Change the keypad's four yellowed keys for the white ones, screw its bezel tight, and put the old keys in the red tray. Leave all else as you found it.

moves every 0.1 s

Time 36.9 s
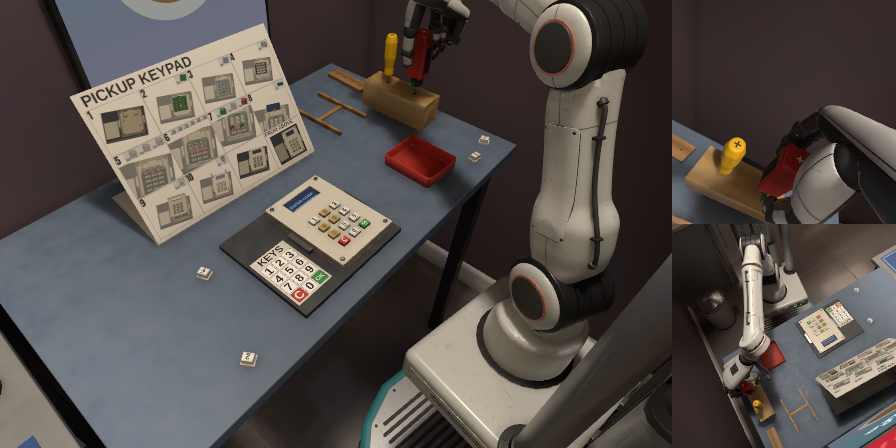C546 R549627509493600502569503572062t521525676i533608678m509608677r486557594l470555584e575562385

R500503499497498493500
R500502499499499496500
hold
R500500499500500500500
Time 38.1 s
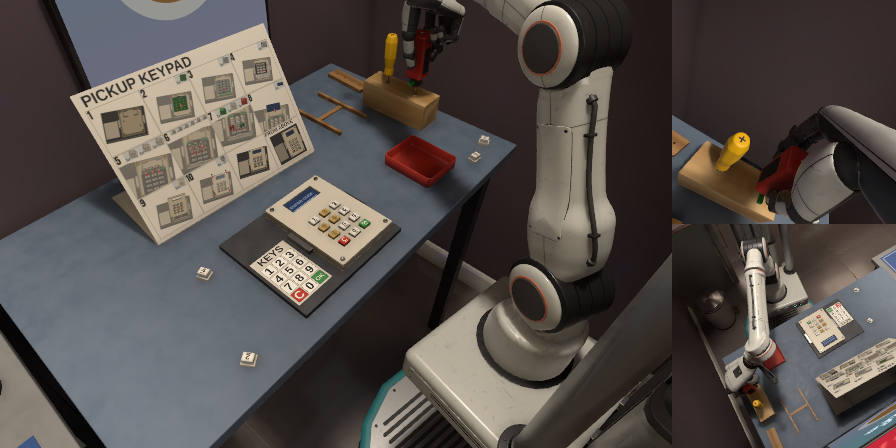C546 R549628509500600500568500573039t521537677i534595679m509600677r486557593l470555584e573563387

R501499499t504536487i497483493m499479493r500500496
R501494499m499484495r500500496l501501496
R501489499t504537487i498480494m499481494r500500496l501501496
R501486499i498479494r500501496
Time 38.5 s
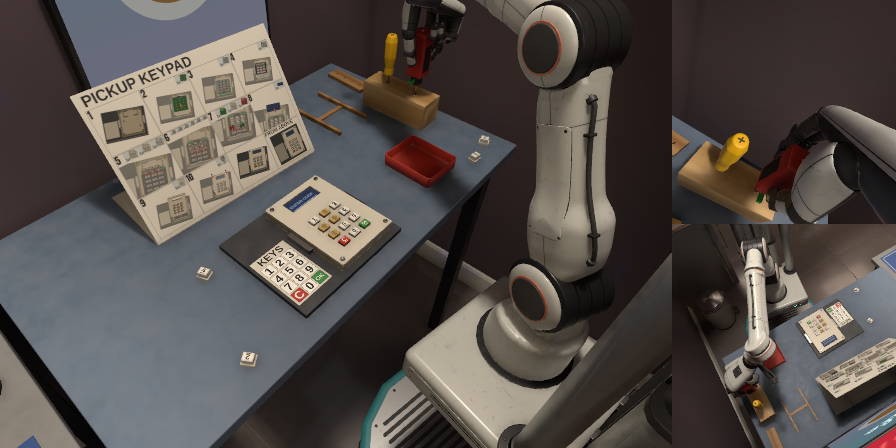C546 R549627509500600500568500573036t522539676i533595678m508596677r486557588l470556579e573563387

R500485499r500501496l500501497
R500476500t503536487r500501496l500501497
R500467500
R501463499t503537487r500501496l500501497
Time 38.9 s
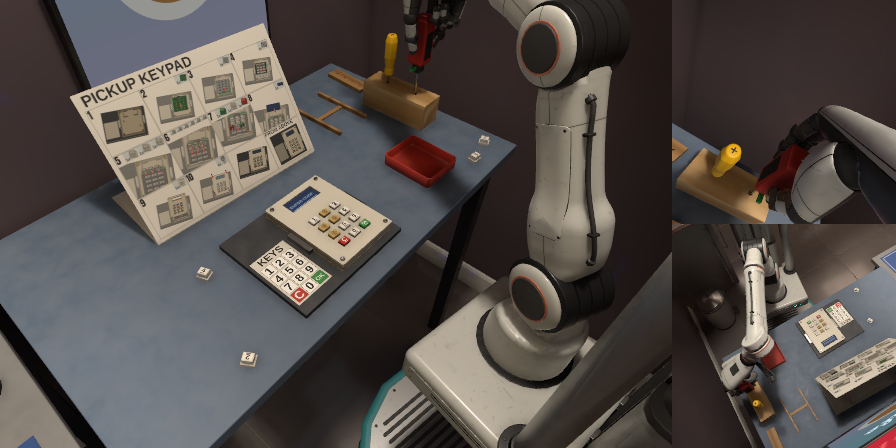C546 R549617509500600500568500573036t522538676i534595678m508596677r486558583l470558575e573563387

R501466499
R500478499
Rr499502499l500501499
hold
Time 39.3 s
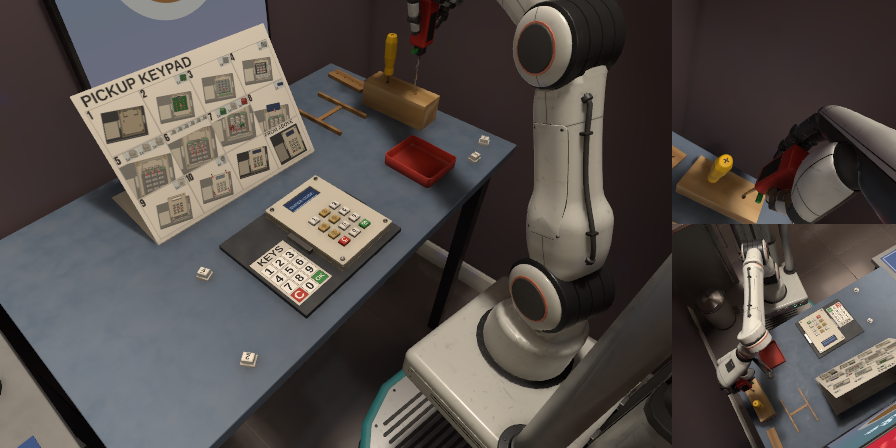C546 R549608509500600500569500573036t522538676i534595678m508596677r486559580l469559573e572564389

hold
R497494494r500502499
R492491488
R484491479
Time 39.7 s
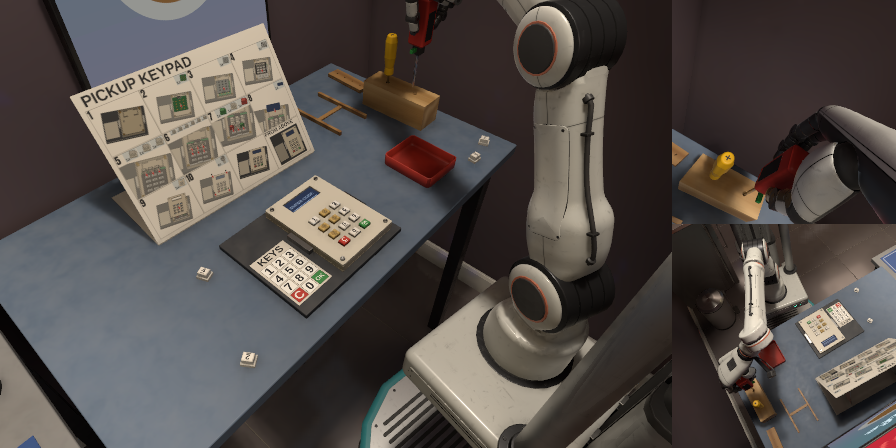C546 R547607507500600500568500573036t522538676i534595678m508596677r486561580l469559573e572563387

R477493471
R470495464
R467498459499500500500
R466500457
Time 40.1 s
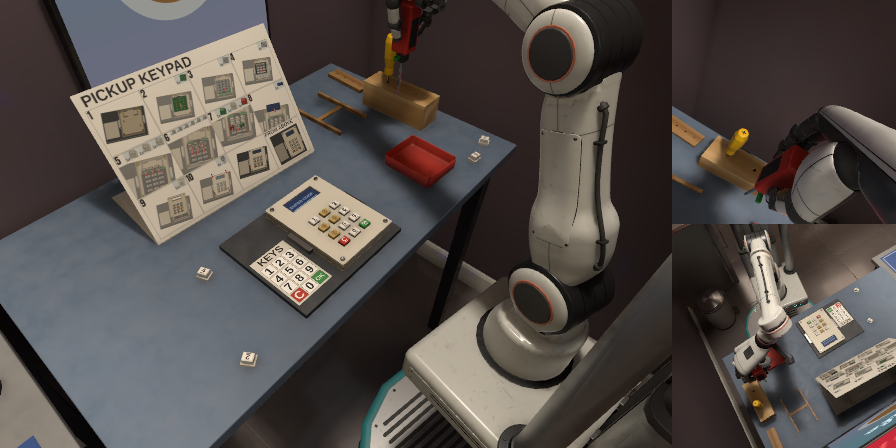C546 R535605492500600501569499573036t522538676i534595678m508596677r486561579l469559572e572560379

R465501457498499500500
R465502457
R466503457498500500500
R466503458
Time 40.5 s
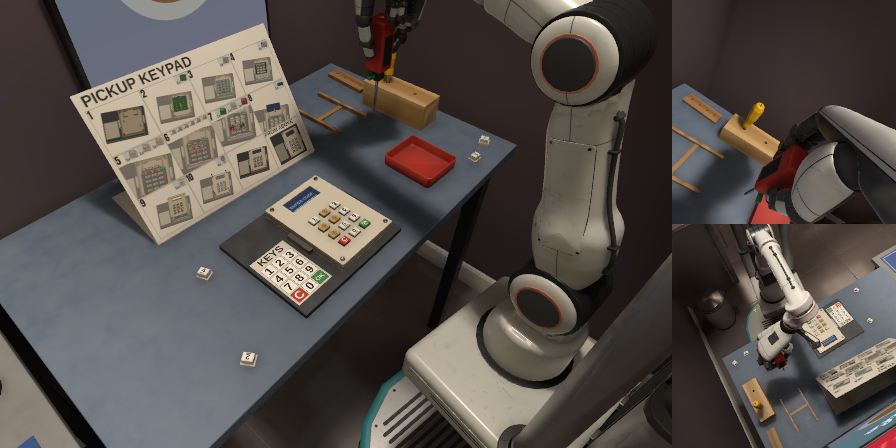C546 R520607474501600500568499573036t522538676i534595678m508596677r486561579l469559572e571558372

R466504458
R466505458
R465505457
R466507458497500500500
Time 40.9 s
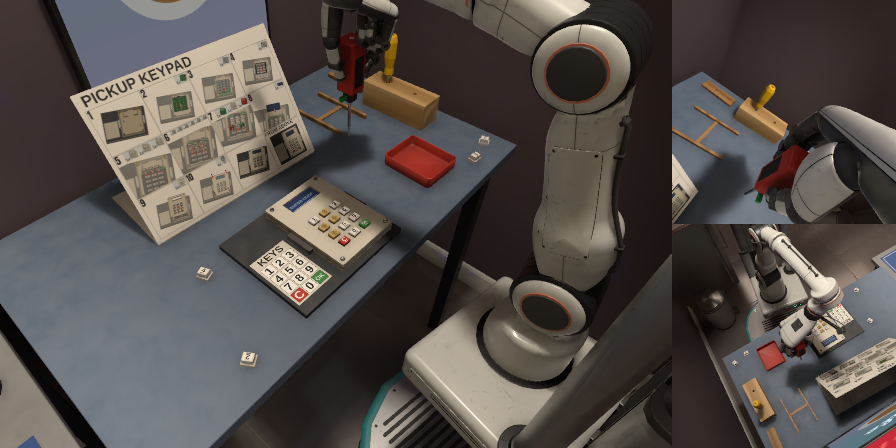C546 R505609455501600500568499573036t522538676i534595678m508596677r486561579l469559572e569558368

R467509459
R470510464
R475510469
R484510479t502537487m500482493
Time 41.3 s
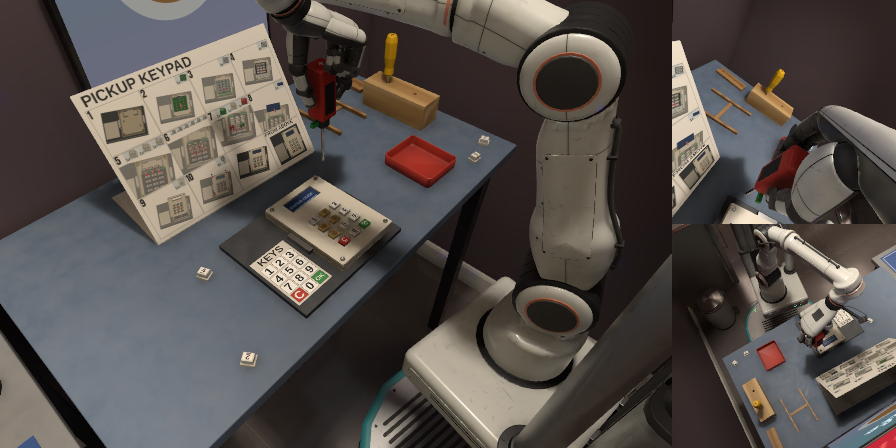C546 R492613439501600499568500573036t522538676i534595678m508596677r486561579l469559572e565559366

R491510487
R497507495
R500504499
R502501500
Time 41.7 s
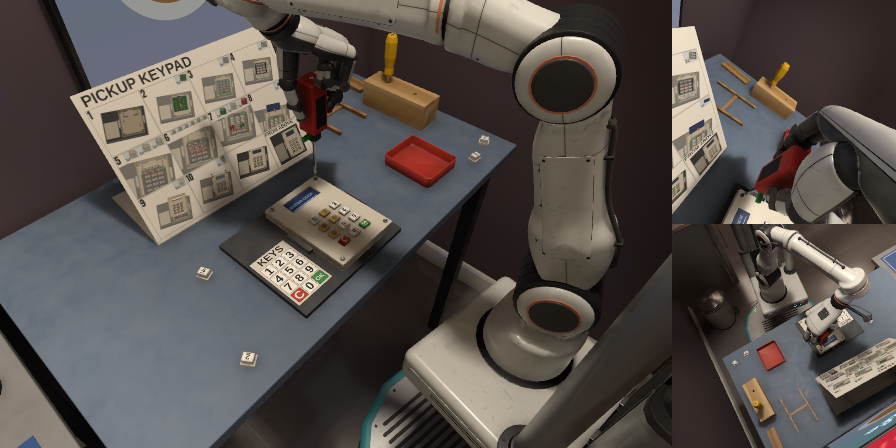C546 R489617436501600498568501573036t522538676i534594678m509596677r486561579l469559572e563559366

R502501500
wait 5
R502498500
hold
hold
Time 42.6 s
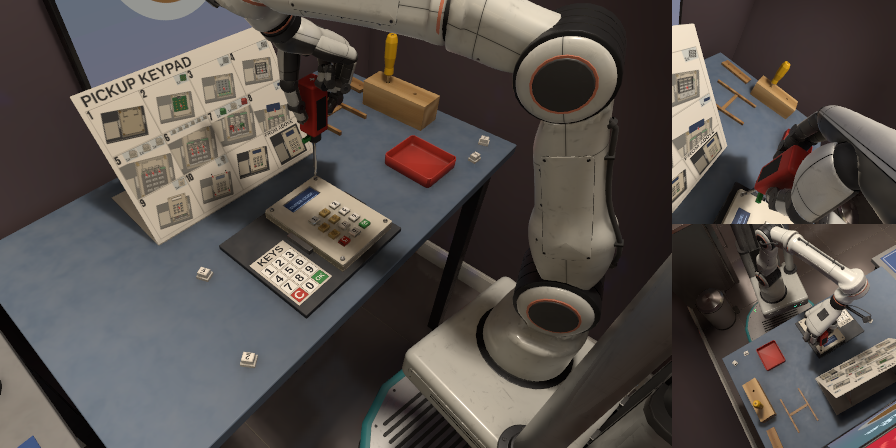C546 R489618436501600498568501573036t522538676i534594678m509596677r486561579l469559572e564559366

R502498500
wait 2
R501501500
R501504500501500500500
R501506500
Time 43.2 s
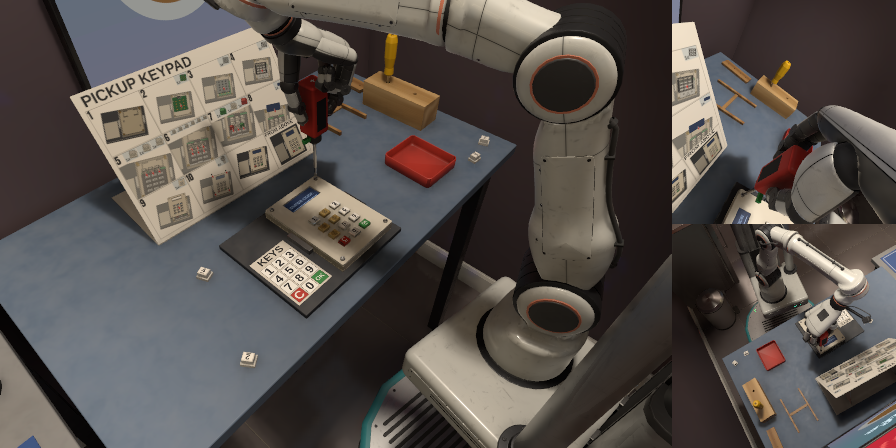C546 R489619436501600498568501573036t522538676i534594678m509596677r486561579l469559572e564559366

R501505500
R501506500
R502507500
R502507499
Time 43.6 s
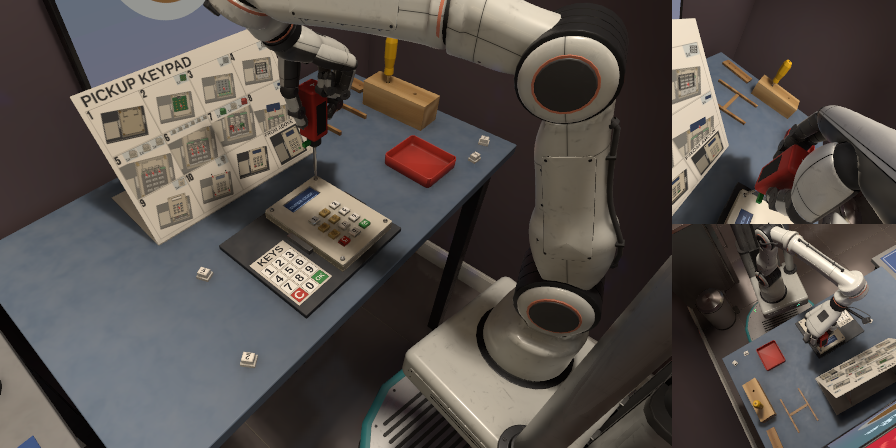C546 R489621436500600499568500573035t522538676i534594678m509596677r486561579l469559572e564559366

hold
hold
hold
R501506500
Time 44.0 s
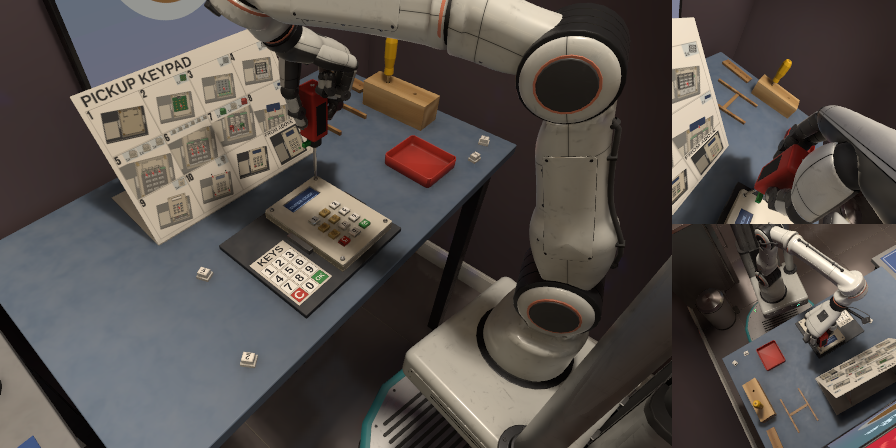C546 R489621436500600499568501573035t523538676i534595678m509595677r486561579l469559572e564559365

hold
hold
hold
hold
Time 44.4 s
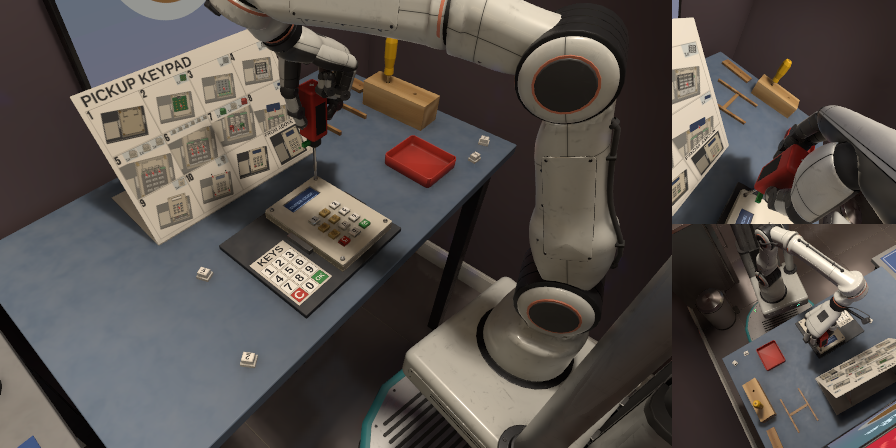C546 R489621436500600499569501573035t523538676i534595678m509595677r486561579l469559572e564559366

hold
hold
hold
hold
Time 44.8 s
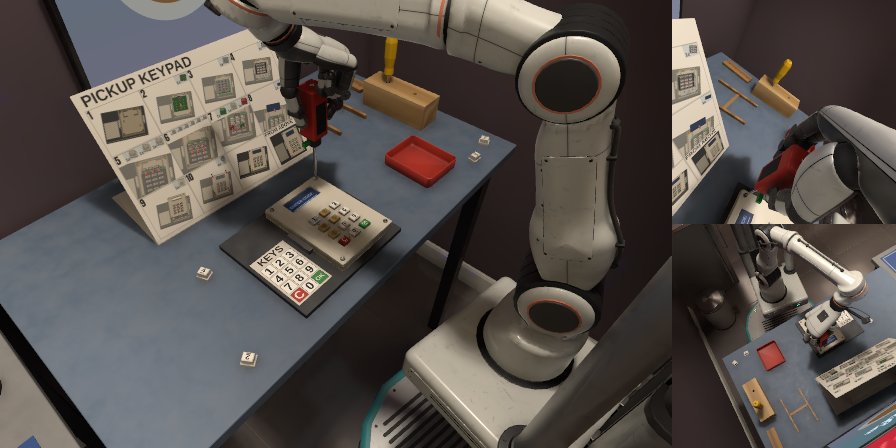C546 R489621436500600499568501573035t522538676i534594678m509595677r486561579l469559572e564559366

R501506499
hold
hold
hold
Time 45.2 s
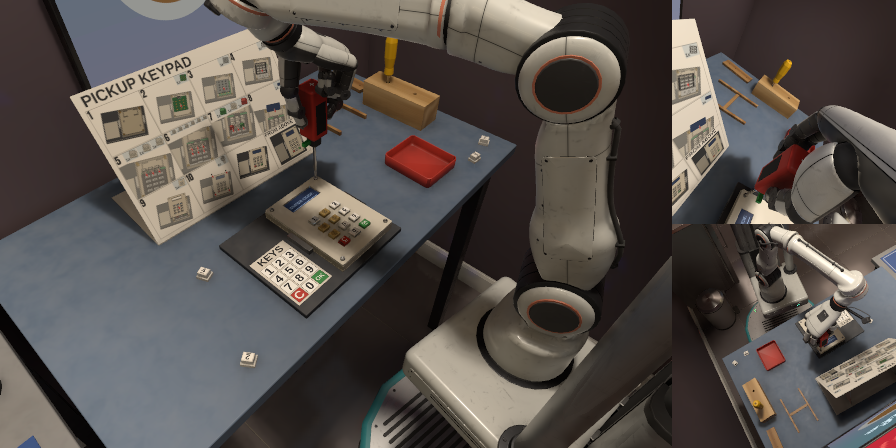C546 R489621436500600499568501573035t522538676i534594678m509595677r486561579l469559572e564559366

R502506499
hold
hold
Rt501536487i497480494
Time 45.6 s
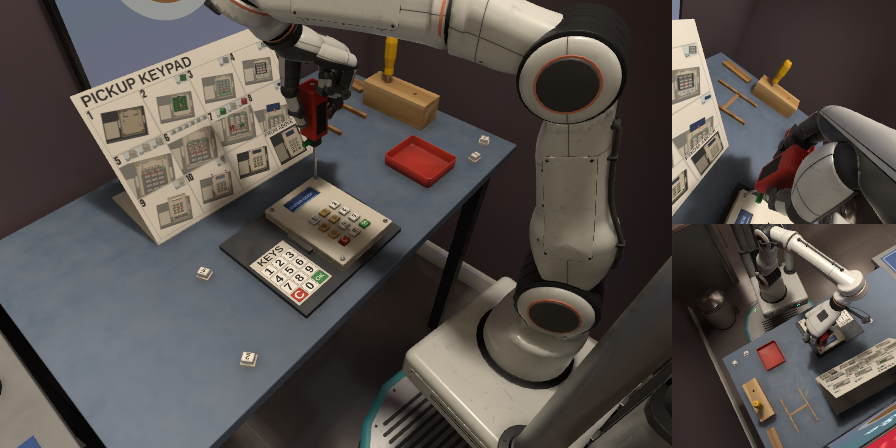C546 R489621436500600499568501573035t522538676i534594678m509595677r486561579l469559572e564559365

hold
hold
R501508500
hold
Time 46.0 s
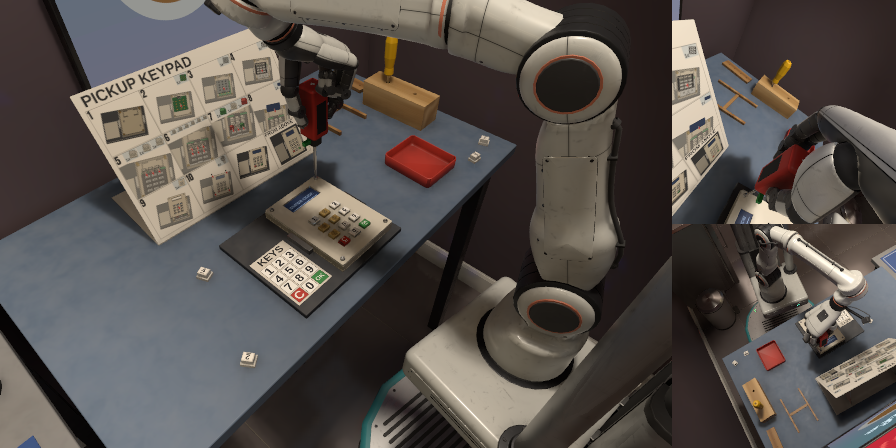C546 R489621436500600499568501573035t522538676i533594678m509595677r486561579l469559572e564559365

R501509499t503537488m499481494
hold
R501509499
hold
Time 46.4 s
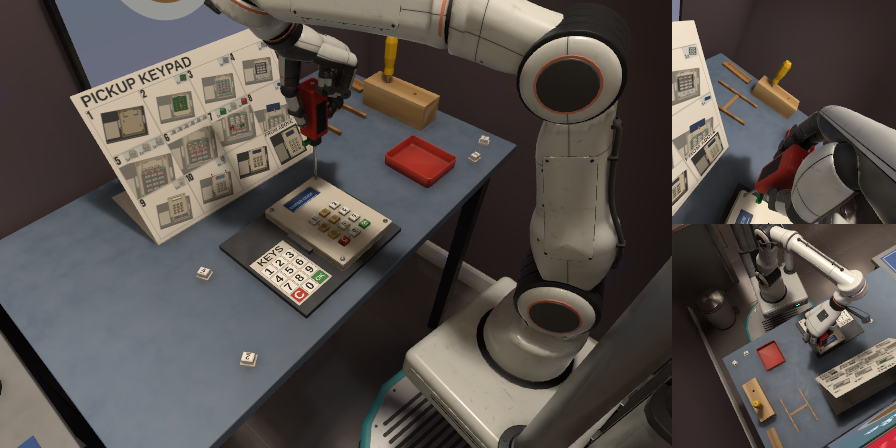C546 R489620436500600499568501573035t522538676i533594678m509595677r486561579l469559572e564559365

hold
hold
R501509499
hold
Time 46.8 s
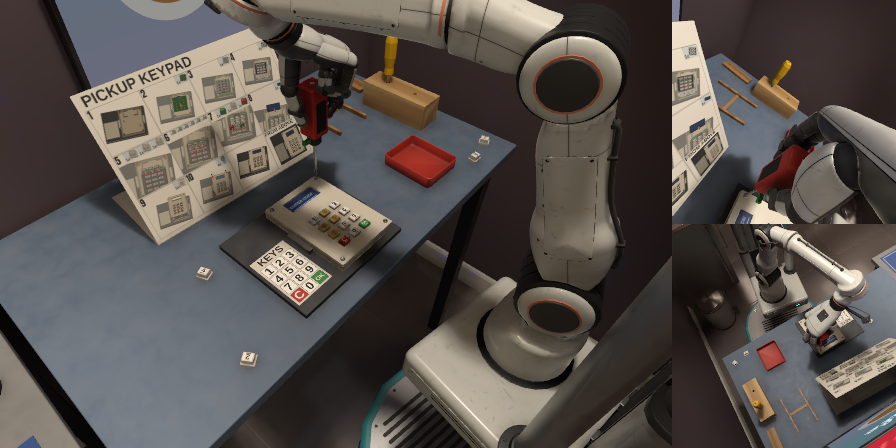C546 R490620436500600499568501573035t522538676i533594678m509595677r486561579l469559572e564559365

hold
hold
hold
hold
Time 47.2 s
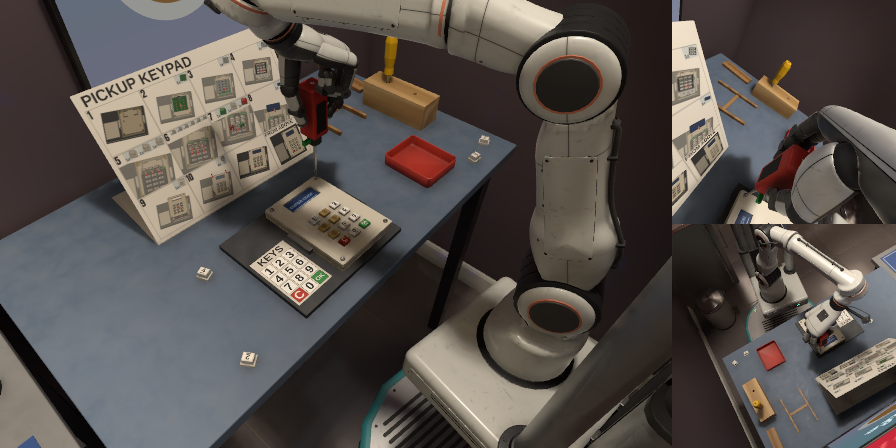C546 R489620436500600499568500573035t522538676i533594678m509595677r486561579l469559572e564559365

hold
hold
hold
R501503499
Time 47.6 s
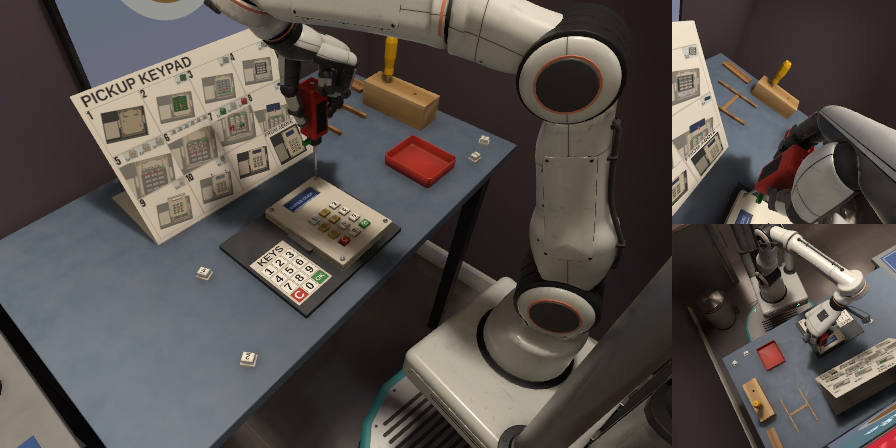C546 R489620436500600499568500573035t522538676i533594678m509595677r486561579l469559572e564559365

R501498499
R501495500
R500492499
R498487497
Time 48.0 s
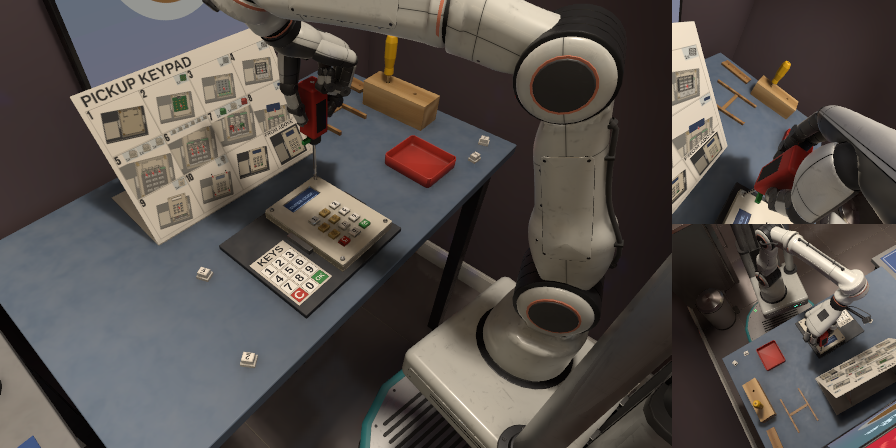C546 R489619436501600499568500573036t522538676i533594678m509595678r486561579l469559572e564559366

R495485492
R487485484
R479487475
R472491468
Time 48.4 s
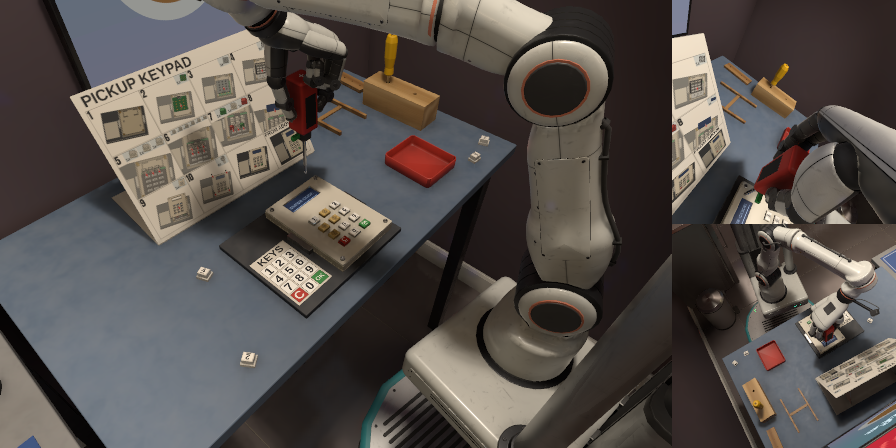C546 R484613430501600499568500573036t522538676i533594678m509595678r486561579l469559572e560560365

R469495463
R471501465
R475506471
R484510482
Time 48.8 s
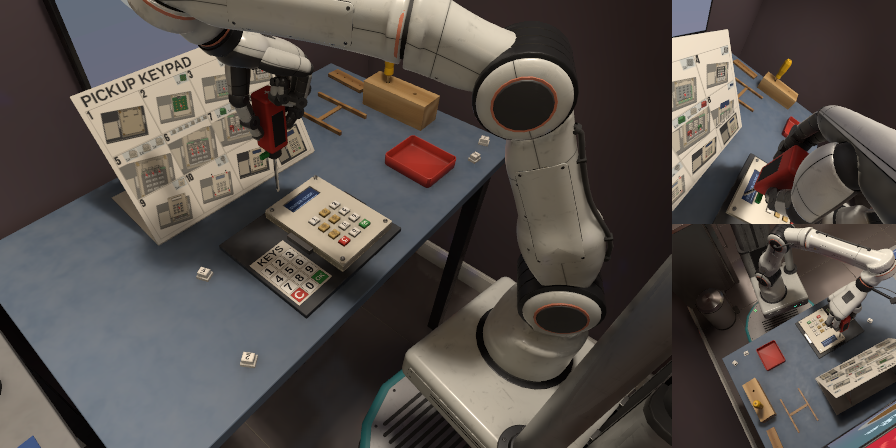C546 R471613415501600500568500573036t522538676i533594678m509595678r486561579l469559572e551564363

R493511490
R499508496
R501503499
R501501500
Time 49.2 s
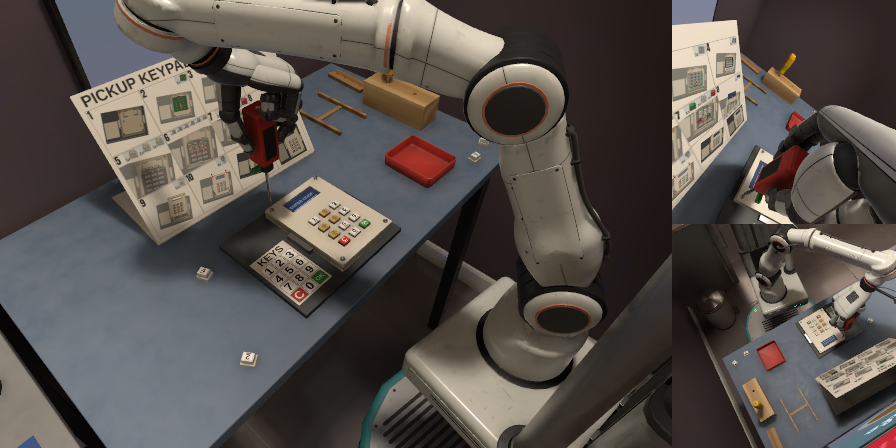C546 R468618412501600499568500573036t522538676i533594678m509595678r486561579l469559572e550564363

R502501500
R502500500
hold
hold
hold
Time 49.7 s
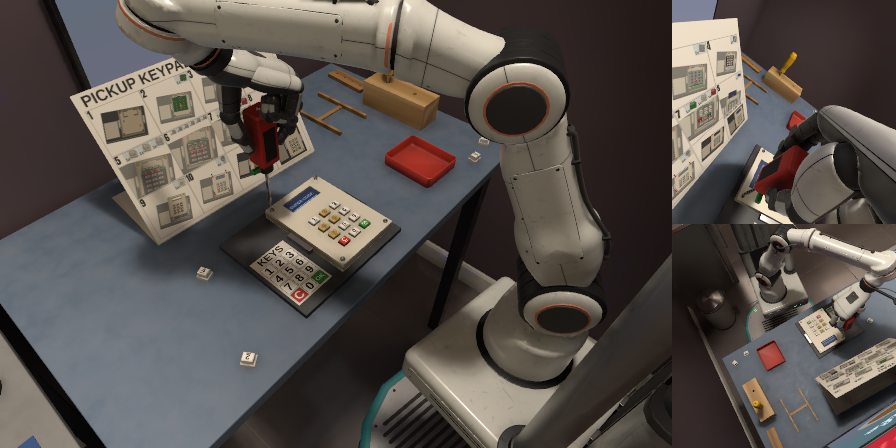C546 R468618412501600499568501573036t522538676i533594678m509595678r486561579l469559572e550564363

R501501500
R501503500499500499500
R501505500
R502506500
